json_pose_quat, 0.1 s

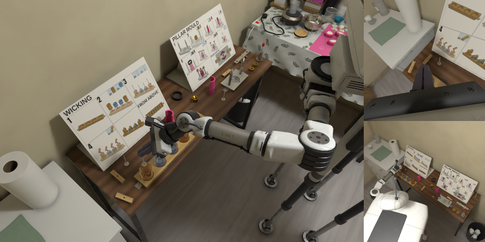R 800 386 179, 67 33 -67, 44 -90 -1, 1. Base. Camera 528 782 961, 18 -58 -79, -96 -30 0
{"arm": {"position": [0.800, 0.386, 0.179], "rotation": [0.095, -0.890, -0.205, -0.397], "gripper": 0.001}, "base": [0.000, 0.000, 0.000]}

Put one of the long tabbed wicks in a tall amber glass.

{"arm": {"position": [0.795, 0.392, 0.176], "rotation": [0.094, -0.890, -0.202, -0.397], "gripper": 0.000}}
